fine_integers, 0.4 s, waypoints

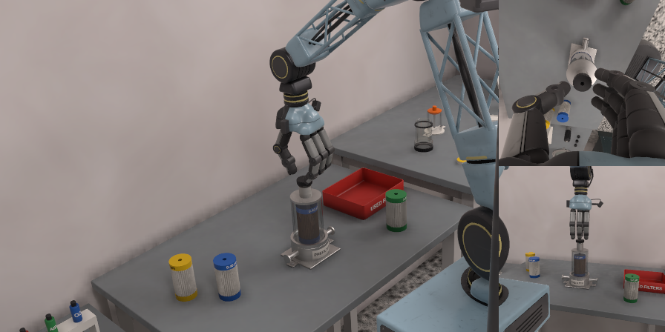R 648 -33 253, -1 0 -100, -97 -24 1, 41, tips 0 -34 176, 30 31 178, 0 31 178, -30 31 178. Camera -479 936 966, 74 -53 -42, -62 -78 -11
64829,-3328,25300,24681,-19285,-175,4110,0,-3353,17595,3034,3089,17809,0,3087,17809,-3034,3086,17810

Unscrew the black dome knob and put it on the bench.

64696,-3312,23026,24687,-19245,-100,1708,0,-2418,17422,3034,2414,17720,0,2419,17665,-3034,2411,17720
